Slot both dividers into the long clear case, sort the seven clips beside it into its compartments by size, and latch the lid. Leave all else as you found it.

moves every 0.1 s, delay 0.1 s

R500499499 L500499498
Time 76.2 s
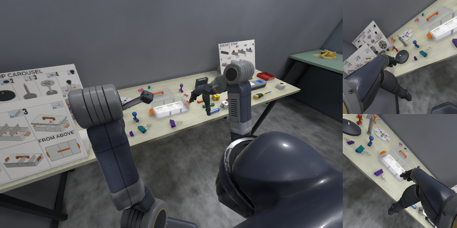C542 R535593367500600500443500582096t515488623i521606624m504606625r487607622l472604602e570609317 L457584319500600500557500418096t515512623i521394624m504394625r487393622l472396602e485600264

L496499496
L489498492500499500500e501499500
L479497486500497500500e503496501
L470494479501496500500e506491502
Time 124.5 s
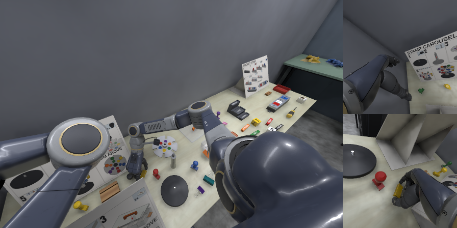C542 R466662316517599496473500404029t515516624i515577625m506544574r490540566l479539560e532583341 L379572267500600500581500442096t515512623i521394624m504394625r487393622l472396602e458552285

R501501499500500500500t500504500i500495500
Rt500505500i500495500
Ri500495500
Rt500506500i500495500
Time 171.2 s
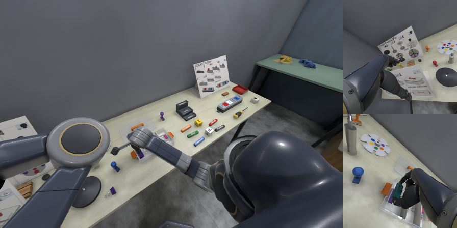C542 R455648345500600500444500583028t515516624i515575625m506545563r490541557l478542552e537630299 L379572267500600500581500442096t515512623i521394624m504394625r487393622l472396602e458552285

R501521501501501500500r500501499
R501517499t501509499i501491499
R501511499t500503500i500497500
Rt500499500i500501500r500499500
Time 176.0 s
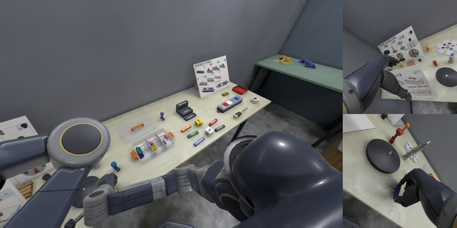C542 R434659297513598512435500576015t515524624i515566625m506544572r490540564l479539557e516627298 L379572267500600500581500442096t515512623i521394624m504394625r487393622l472396602e458552285

R504472504t501507499i501494499m500500497r500500497l501501498
R511467511t500506499i501495499m500500497l500500498
R518466520500501500500m500500497r500501497l500500498
R526473529500502500500i500494499m500500497l500501498e517501510
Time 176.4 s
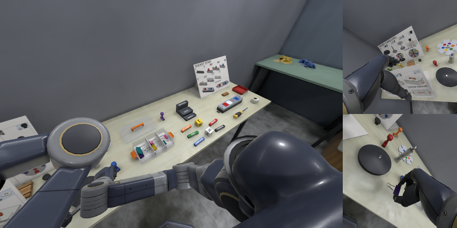C542 R438645303513598511435500576016t515524624i515567626m507544568r490540561l479539555e517625301 L379572267500600500581500442096t515512623i521394624m504394625r487393622l472396602e458552285

R533483536500502500500t501507498i501492498m500501498e527505506
R537492539500502500500t501509498i501491498m500501498r500501498e533509499
R537497539500502500500t501510498i502490497m500501498l500501498e534509492
R536498540501502499500t501511498i502489497m500500498r499501498
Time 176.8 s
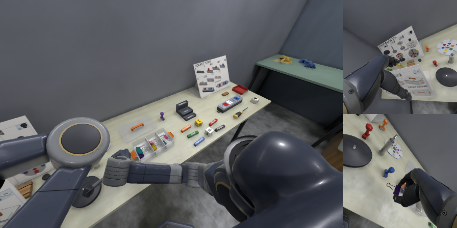C542 R453641319513599511438500578016t515524624i515567626m507545565r490541558l479541553e530629300 L379572267500600500581500442096t515512623i521394624m504394625r487393622l472396602e458552285

R536499540501502499500t501512498i502488497m500500498
R536500539i501489497r499501498
R536500539500502500500l500500499
R537500540t501512497r500501499
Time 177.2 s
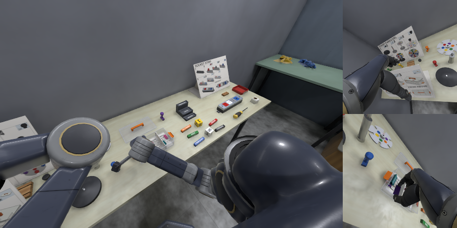C542 R469641337514598510440500580016t515525625i515567625m507545563r490542556l478541551e541632293 L379572267500600500581500442096t515512623i521394624m504394625r487393622l472396602e458552285

R537500540501502500500e514501493
R536500539501502500500
R536501539500502500500
R536503539500502500500
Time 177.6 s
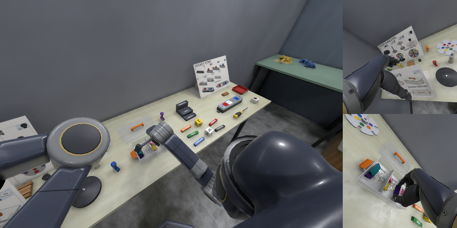C542 R484641355514599510442500581016t515525624i515567625m507545563r490543556l478541551e546632291 L379572267500600500581500442096t515512623i521394624m504394625r487393622l472396602e458552285

R534507538
R526515529501501500500
R517521518501501500500
R509523508
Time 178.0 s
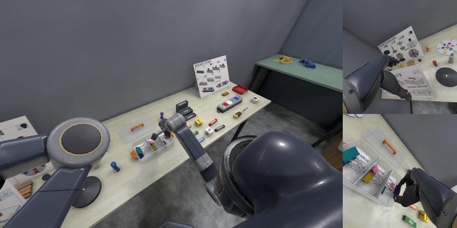C542 R495646367514599510443500582016t515525624i515567625m507545563r490543556l478541551e548632290 L379572267500600500581500442096t515512623i521394624m504394625r487393622l472396602e457552285

R503523502t501510498i502490498m500500499
R501521499t500509498i501491498
R500517499t500505499i500495499
R500510499t500502500i500498500m500500501
